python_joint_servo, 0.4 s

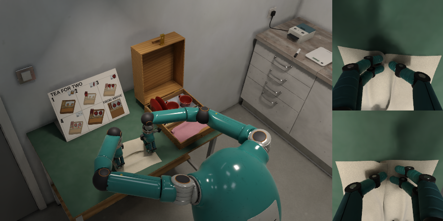R joints 112 13 -69 60 83 -92 -110, 518 121 15, -3 0 -100, -100 0 3, 10, tips 0 -10 141, 12 23 145, -12 11 143. L joints 98 80 -75 99 -86 81 41, 523 316 15, -1 0 -100, 100 -1 -1, 9, tips 0 10 142, 12 -17 145, -12 -14 144. Torso joints 380. Base. Camera -436 742 1446, 57 -43 -70, -57 -82 5
right.servo_j([1.948, 0.227, -1.206, 1.050, 1.441, -1.609, -1.919])
right.gripper.move(0.010)
right.move_thumb(0.000, -0.010, 0.141)
right.move_index(0.012, 0.023, 0.145)
right.move_middle(-0.012, 0.011, 0.143)
left.servo_j([1.711, 1.394, -1.313, 1.721, -1.503, 1.407, 0.717])
left.gripper.move(0.009)
left.move_thumb(0.000, 0.010, 0.142)
left.move_index(0.012, -0.017, 0.145)
left.move_middle(-0.012, -0.014, 0.144)
torso.move(0.380)
base.move(0.000, 0.000, 0.000)

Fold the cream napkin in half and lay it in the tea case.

right.servo_j([1.942, 0.229, -1.213, 1.048, 1.427, -1.594, -1.923])
right.gripper.move(0.000)
right.move_thumb(0.000, 0.007, 0.133)
right.move_index(0.012, -0.003, 0.138)
right.move_middle(-0.012, -0.004, 0.138)
left.servo_j([1.704, 1.391, -1.316, 1.716, -1.511, 1.394, 0.714])
left.gripper.move(0.000)
left.move_thumb(0.000, -0.007, 0.134)
left.move_index(0.012, 0.003, 0.138)
left.move_middle(-0.012, 0.003, 0.138)
